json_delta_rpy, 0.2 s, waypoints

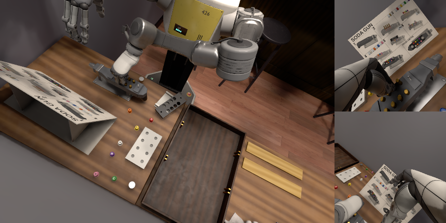R 512 -258 375, 0 0 -100, 100 0 0, 104, tips 9 -10 133, 25 112 135, 7 113 135, -11 113 131. L 490 -193 114, 1 -1 -100, -96 27 -1, 0, tips 18 -46 134, 18 -55 136, 7 -47 73, -11 -45 65. Base. Camera 882 40 766, -46 1 -89, -34 92 19

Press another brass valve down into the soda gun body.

{"right": {"position": {"x": 1.5, "y": -0.8, "z": -0.7}}, "left": {"position": {"x": -0.1, "y": 1.3, "z": -7.5}, "rotation": {"roll": 0.3, "pitch": 0.6, "yaw": 0.0}, "thumb": {"thumb_x": 4.0, "thumb_y": -31.0, "thumb_z": -15.0}, "index": {"index_x": 6.0, "index_y": 31.5, "index_z": -16.5}, "middle": {"middle_x": 0.0, "middle_y": -1.0, "middle_z": -3.0}, "ring": {"ring_x": 0.0, "ring_y": -0.7, "ring_z": -2.3}}, "base": {"forward": -0.6, "left": 0.0, "turn_left": 0.0}}
